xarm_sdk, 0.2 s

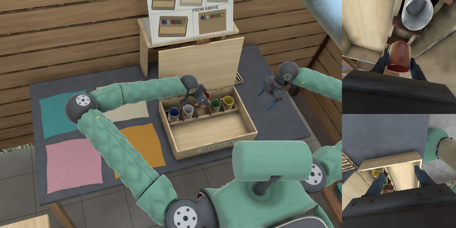R 510 -380 202, 0 26 -97, -100 0 1, 80. L 653 -130 138, 6 -54 -84, 99 11 0, 56. Base. Camera -169 453 1450, 50 -25 -83, -35 -93 7
right.set_servo_cartesian([510.1, -380.4, 202.3, 179.7, 14.9, -90.3])
right.set_gripper_position(615)
left.set_servo_cartesian([653.0, -130.0, 138.2, 179.9, 32.7, 96.3])
left.set_gripper_position(433)
base.move(0.0, 0.0, 0.0)

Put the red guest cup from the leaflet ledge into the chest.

right.set_servo_cartesian([510.1, -380.1, 202.7, 179.7, 14.9, -90.3])
left.set_servo_cartesian([653.0, -131.7, 118.2, 179.9, 32.8, 96.3])
left.set_gripper_position(406)
